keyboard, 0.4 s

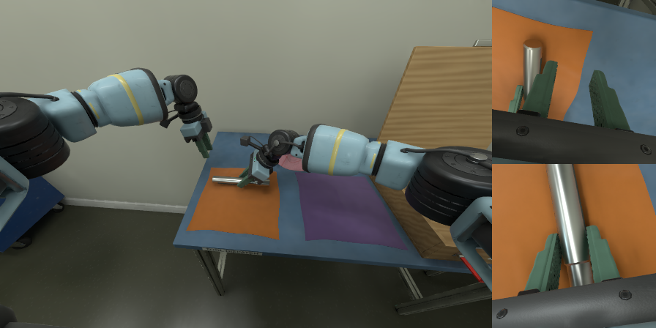R -14 427 389, -58 81 6, 10 -1 100, 27. L -135 349 458, 21 98 -3, 10 1 100, 35. Base. Head 5 42. Camera 450, 0 67 74, 100 0 0

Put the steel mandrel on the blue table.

R> d1 f4 x27
